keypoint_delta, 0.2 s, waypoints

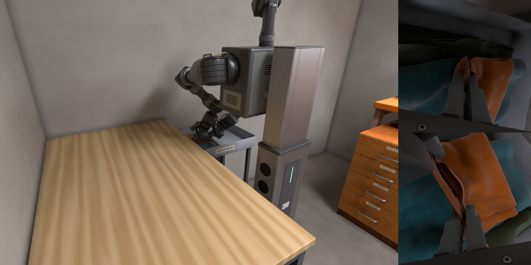R 52 602 1335, -68 69 24, -14 -45 88, 6. L -33 597 1290, -45 81 37, -29 -53 80, 5. Base. Camera 1320, 0 39 92, 100 0 0

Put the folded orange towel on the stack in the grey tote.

R500502500498497506500501498 L499502499502503497499498505 B500500500
